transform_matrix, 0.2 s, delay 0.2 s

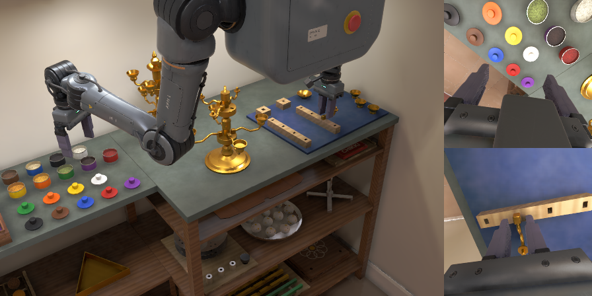R 290 -420 58, -1 4 -100, 100 3 -1, 27. L 459 400 169, 0 0 -100, 57 -82 0, 94. Base. Camera -722 682 898, 70 -45 -56, -56 -82 -3
right matrix: -0.031 0.999 -0.010 0.290 0.999 0.032 0.038 -0.420 0.039 -0.009 -0.999 0.058; gripper: 0.027
left matrix: 0.821 0.570 0.001 0.459 0.570 -0.821 -0.004 0.400 -0.001 0.004 -1.000 0.169; gripper: 0.094
base: 0.000 0.000 0.000

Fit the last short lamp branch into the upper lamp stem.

right matrix: -0.031 0.999 -0.009 0.290 0.999 0.032 0.039 -0.420 0.039 -0.008 -0.999 0.049; gripper: 0.000
left matrix: 0.821 0.570 0.001 0.460 0.570 -0.821 -0.004 0.400 -0.001 0.004 -1.000 0.170
